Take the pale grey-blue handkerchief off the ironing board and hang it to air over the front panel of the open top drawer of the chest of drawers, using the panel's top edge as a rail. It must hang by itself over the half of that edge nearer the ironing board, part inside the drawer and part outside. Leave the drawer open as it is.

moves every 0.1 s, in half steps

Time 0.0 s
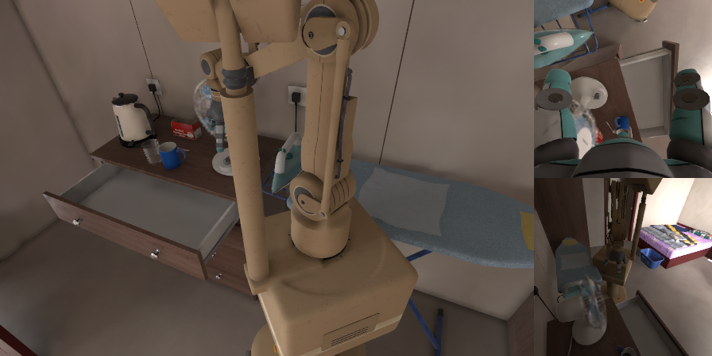C539 R463628467500600500405500468133t500420620i570540620m430540620e529536392

hold
R512504504t500504500i497498500m503498500
R530510514t500507500i494496500m506496500
R552516525t500510500i491495500m509495500
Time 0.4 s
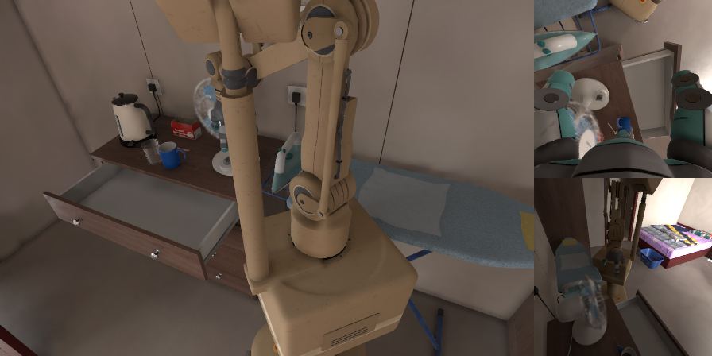C539 R466630468500600500405500467133t500423620i566538620m434538620e529536392

R570520531t500511499i491495499m509495499
R585524535t500511499i491495499m509495499
R595526539t500504501i495497501m505497501
R602524537t500515501i481489500m519489500
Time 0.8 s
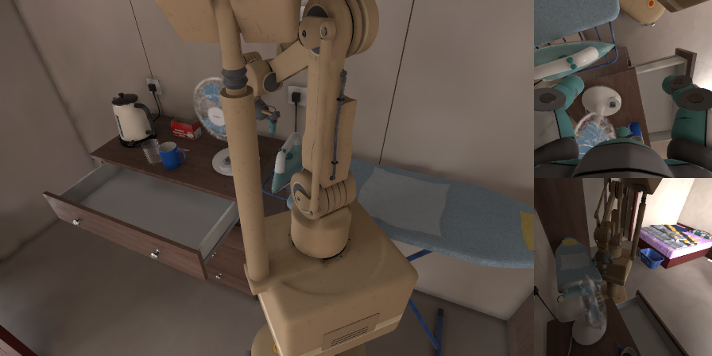C539 R485635477499600500405499467109t500435620i556532620m444532620e528536391

R604522534t500502500i499499500m501499500
R607522530t500505500i494496500m506496500
R607520530t500496499i506504499m494504499
R608520526t500497499
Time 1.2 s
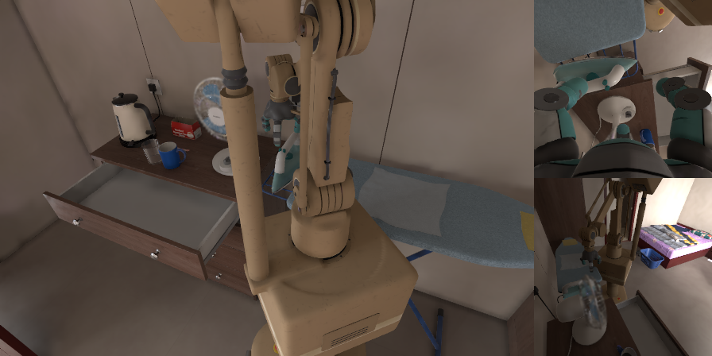C539 R508640484499600500405499467098t500440620i551529620m449529620e527536392

R609518522
R610518517
R611520513500502497500
R611522506
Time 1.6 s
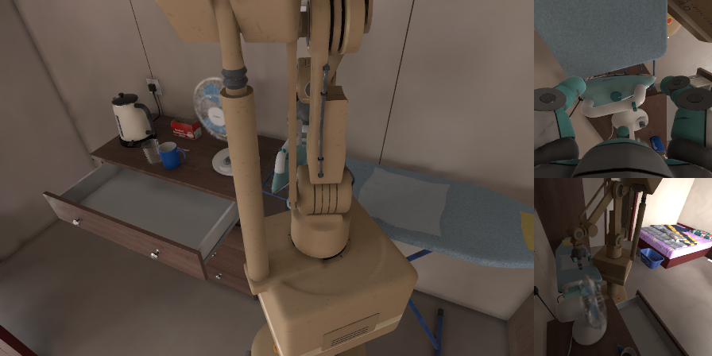C539 R531644487499600500405499468105t500437619i554531620m446531620e527536397

R612522499
R612524493
R610524489
R608524485
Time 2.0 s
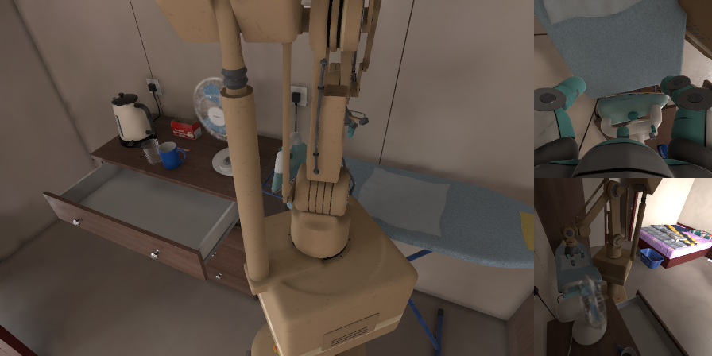C539 R554649485499600500405499468105t500437619i554531620m446531620e530536403

R607526479
R607528474
R606528471
R606526471501502498500
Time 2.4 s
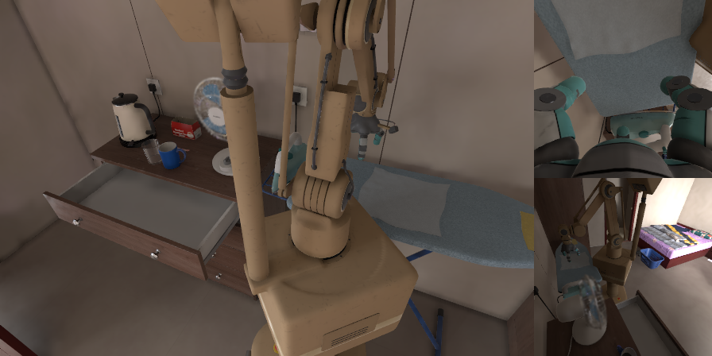C539 R577655480499600500405499468105t500437619i554531620m446531620e536537409

R606526471
R606528471
R605528472
R605528472
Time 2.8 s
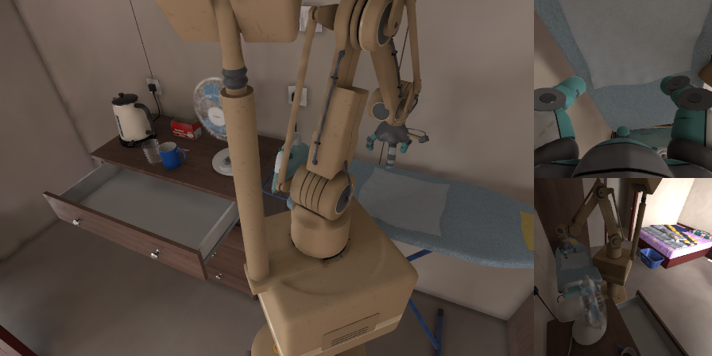C539 R596661475499600501405499469105t500437619i554531620m446531620e546540416

R605530472
R604536474
R601542474
R593546475
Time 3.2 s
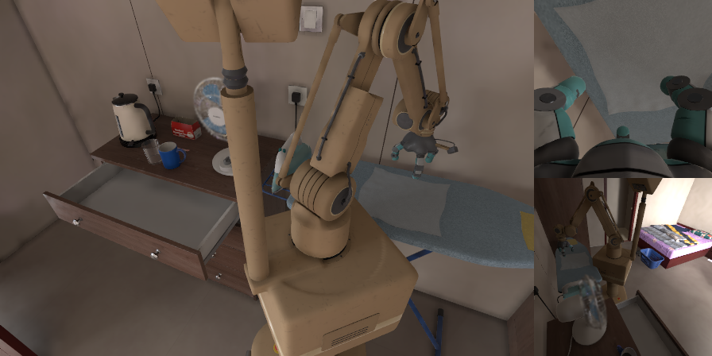C539 R620669468499600501405499469105t500437619i554531620m446531620e560546421

R580550478
R564550482
R547548487498500499500
R533542491
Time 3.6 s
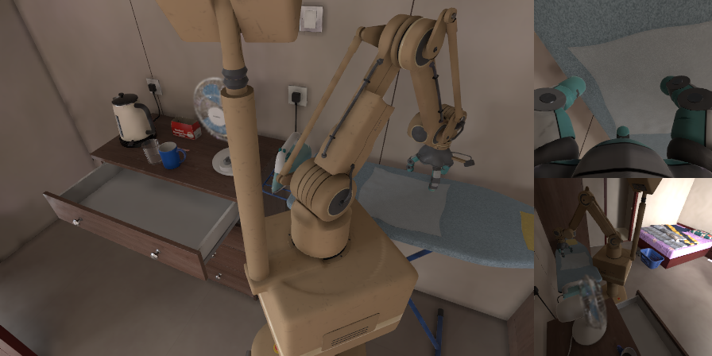C539 R633680465499600500405500469105t500437619i554531620m446531620e573555425

R523536493
R514524496
R506510499
hold
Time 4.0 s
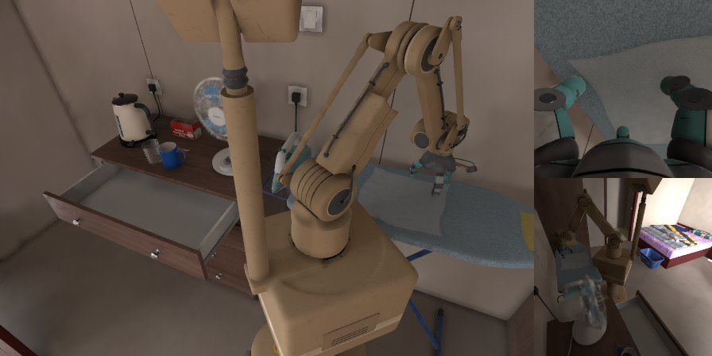C539 R636684464500600500405500469105t500437619i554531620m446531620e578559426

hold
hold
R500502500
R500506500501500498500
R500510500
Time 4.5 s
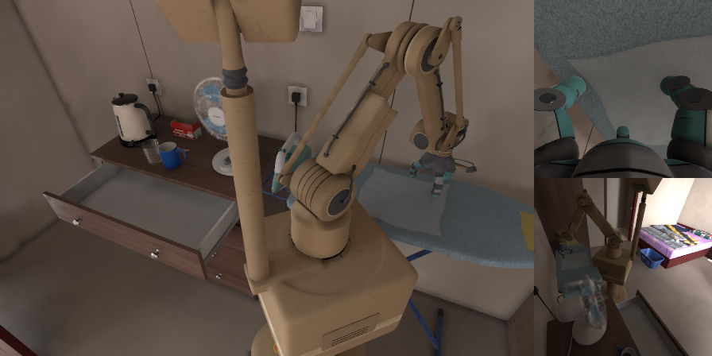C539 R636685464500600500405501469105t500437619i554531620m446531620e578559427

R500512500
R500512500
R500510500
R500510500
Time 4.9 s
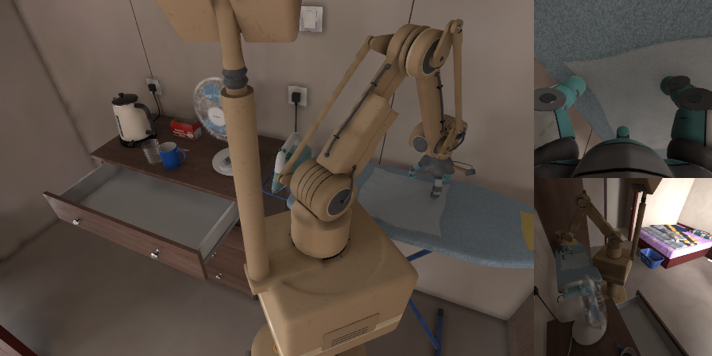C539 R636688464500600501405501469105t500437619i554531620m446531620e579560427

R500510500
R500510500
R500510500
R502512501
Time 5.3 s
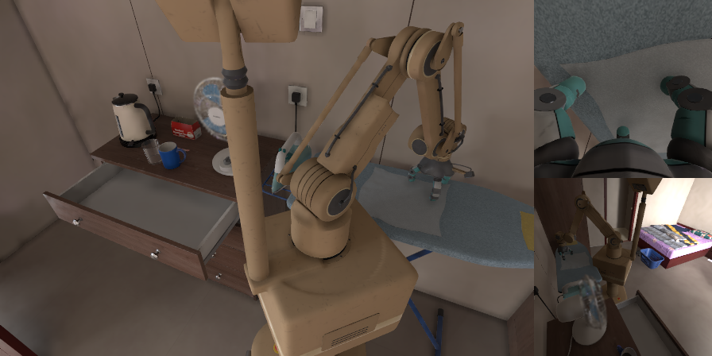C539 R636690464500600501405501469105t500437619i554531620m446531620e581562428

R501512498
R500510500
R500510500
R500510500
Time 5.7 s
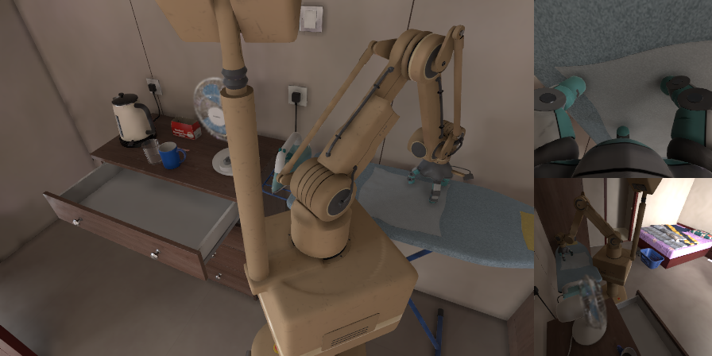C539 R636693464500600501405501469105t500437619i554531620m446531620e582564429

R500510500
R500500500
hold
hold
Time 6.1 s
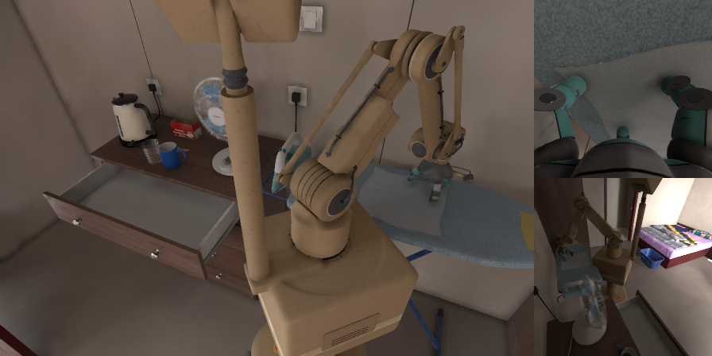C539 R636693464500600501405500469105t500437619i555532620m445532620e582564429

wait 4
Rt500502500i499499500m502499500
Rt500506500i496498500m504497500
hold
Rt500506500i496497500m505497500
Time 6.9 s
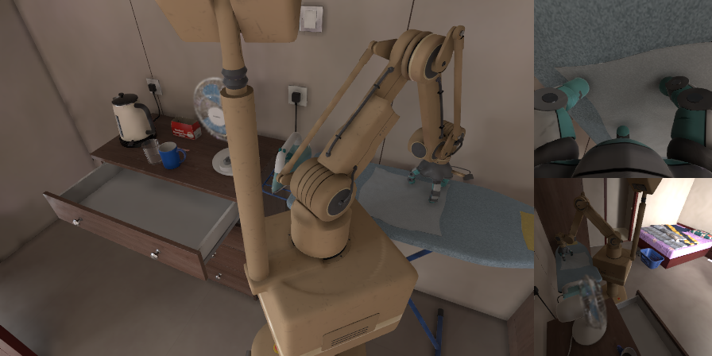C539 R636693464500600501405500469099t500442619i553530620m447530619e582564429

Rt500505500i496497500m505497500
Rt500505500i496497500
Rt500505500i495497500m505497500
Rt500505500m505497500
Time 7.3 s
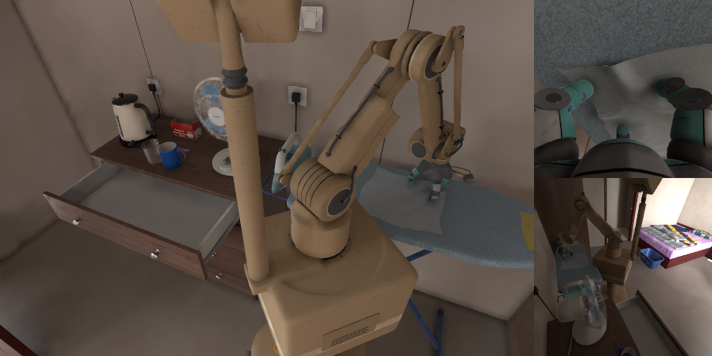C539 R636693464500600501405500469091t500447619i549528619m450529619e582564429

Rt500505500i495497500
Rt500505500m505497500
Rt500505500i496497500
Rt500505500i496497500m504497500
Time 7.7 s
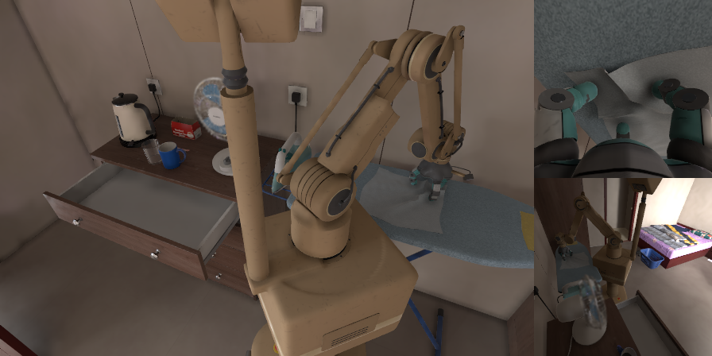C539 R636693464500600501405501469080t500453619i545526619m454526619e582564429

Rt500505500i496498500m504497500
Rt500505500i496498500
Rt500505500i496498500m504498500
Rt500505500i496498500m504498500
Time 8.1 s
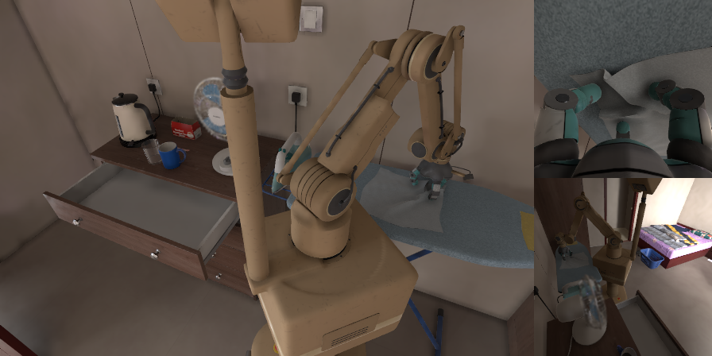C539 R636693464500600501405501469072t500458620i541524620m457525619e582564429

R500502500t500505500i496497500m504498500
Rt500505500i496497500m504498500
Rt500505500i496497500m504498500
Rt500505500i496497500m504498500
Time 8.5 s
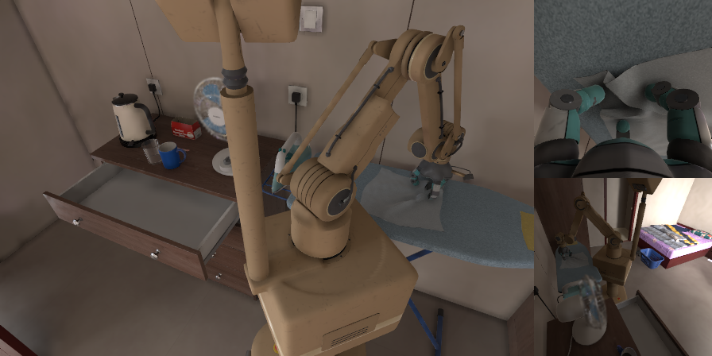C539 R636693465501600501405501469064t500462620i537521620m460523620e582564429

Rt500505500i496497500m504498500
Rt500506500i496497500m504498500
Rt500506500i495497500m504498500
Rt500501500m504498500
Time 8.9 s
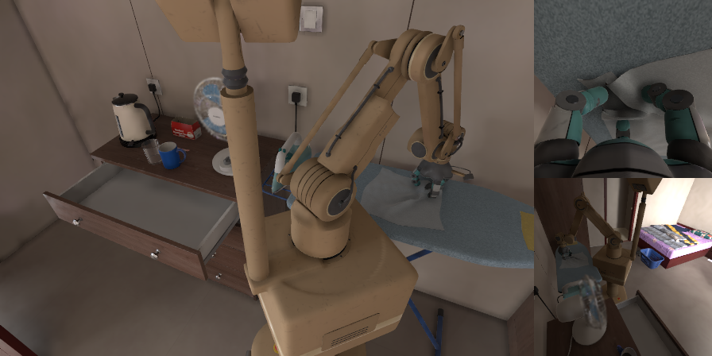C539 R636692464501600501405501469054t500467620i532519620m464521620e582564429

Ri495497500m504498500
Ri495497500m504498500
Ri495497500m504497500
Ri495497500m504497500
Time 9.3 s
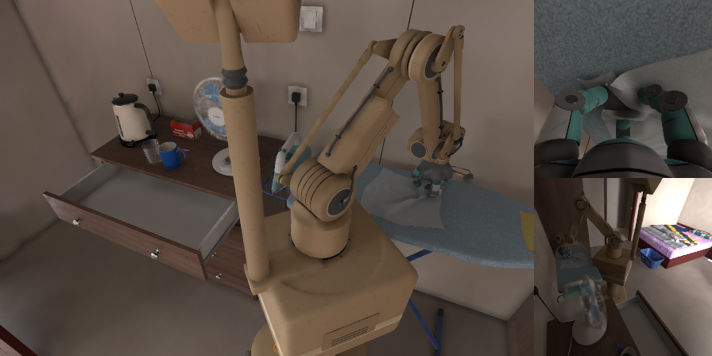C539 R636692464501600501405501469049t500466620i528516620m467519620e582564429

Ri495497500m505497500
Ri494497500m505497500
Ri494497499m505497500
Ri494496499m505497500
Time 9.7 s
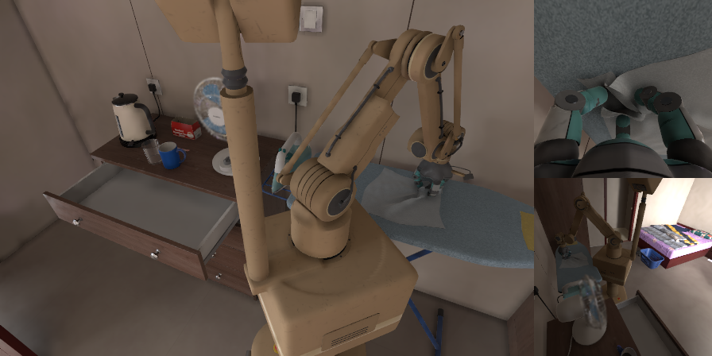C539 R636692464501600500405501469042t500466620i524514620m472516620e582564429

Ri499499499m505497500
Rm505497500
Rm505497500
Rm506497500
Rt500502499i498499499m503498498
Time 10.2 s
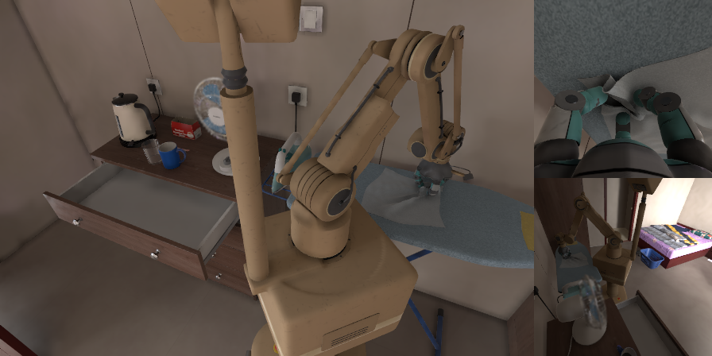C539 R636692465500600501405500469038t500466620i523513620m476514621e582564429

R501504498498500499500t500506498i494496497m506496496
Rt500509496i490494494m509495493
Rt500509497i490494494m509495494
R500500500
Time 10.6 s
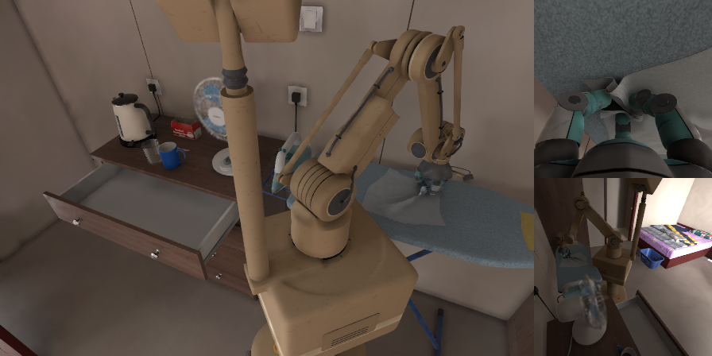C539 R636693464501600500405501469022t500473617i516509616m484509615e582564429

Rm504498498
R500498500i497498499
Rt500502499m502499499
R500498500
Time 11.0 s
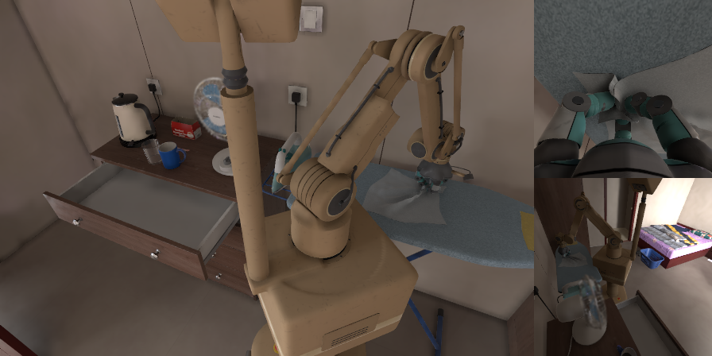C539 R636693464501600500405501469014t500477616i512507614m487507614e582564429

R500498500m502499500
Rt500501500
R500498500i498499499m502499499
R500496500m502499499
Rt500501500m502499499
hold
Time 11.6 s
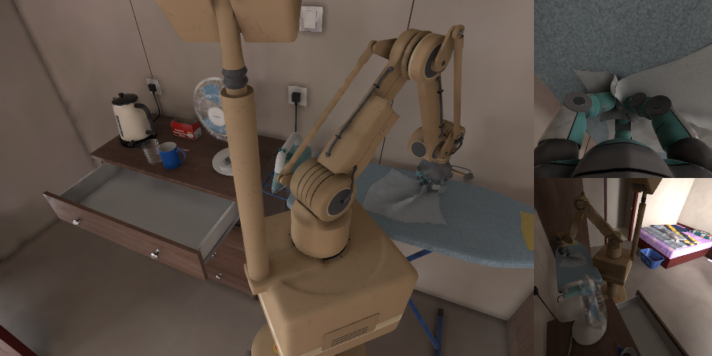C539 R636692465501600500405501469012t500478616i511507614m488507615e582563429

Ri498499499
Rt500501500m503499499
R500498500
R497486500i497498499
R496472502t500501500m503498498
R492456504
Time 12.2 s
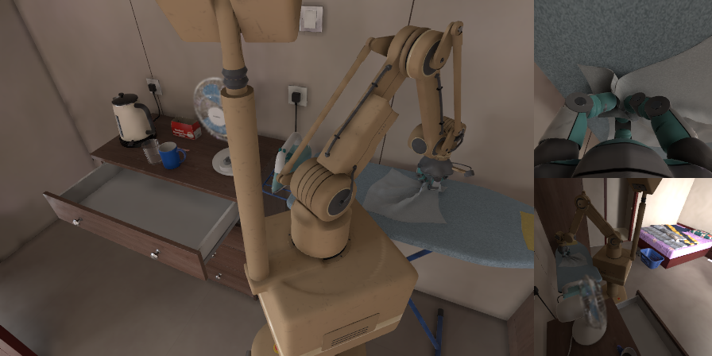C539 R636688465501600500405501469011t500479616i511506615m488507615e580561428

R491442505t500502500
R486426507i496498498
R481414510t500502499m504498497
R476404514i495497499
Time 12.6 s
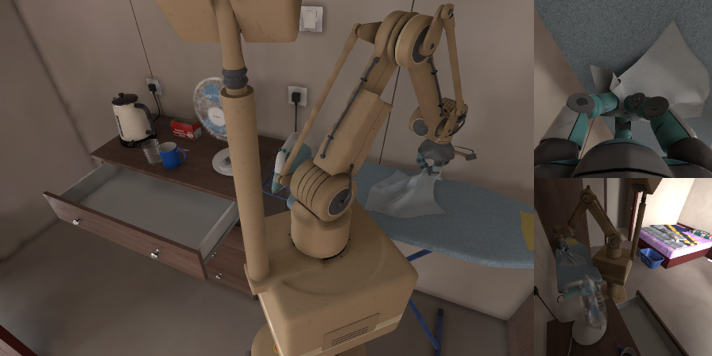C539 R632672467501600500405501469010t500480616i511506616m488507616e571553424

R470398517m505497497
R464398519i495497499
R460400524
R454402527500498500500
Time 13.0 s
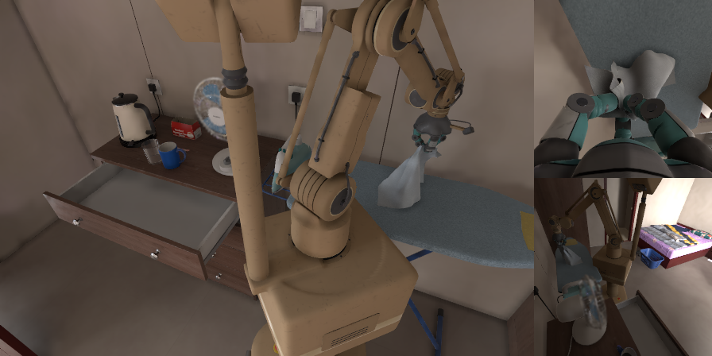C539 R625650471501600500405501469010t500481616i510506618m487507617e556543416

R450406529500496500500i495497497
R446408531502492501500
R444412534502488501500
R440416539500484500500
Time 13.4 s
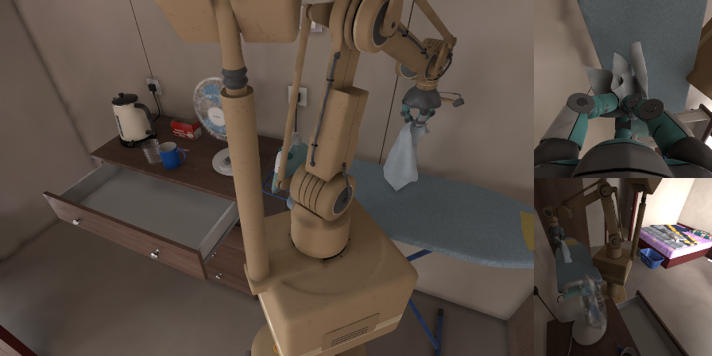C539 R613631478501600500407501463009t500481616i510506618m487507617e543538409

R436420541500482500500
R433422541502482501500
R433424541502480501500
R432424542500480503500
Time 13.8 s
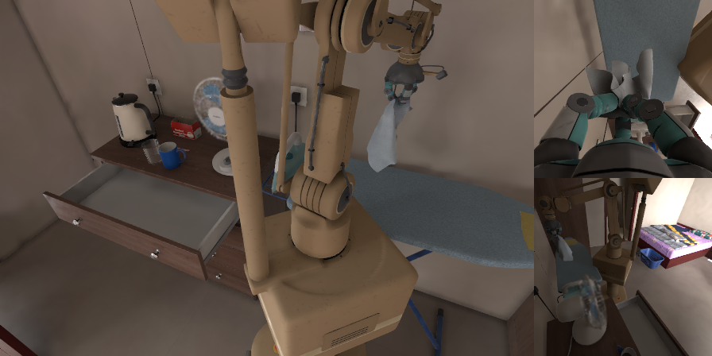C539 R599614487501600500413501450009t500481615i510506618m487507617e535536403

R432424542499482502500
R436430541500484500500
R440436536502486501500
R448444532502488501500
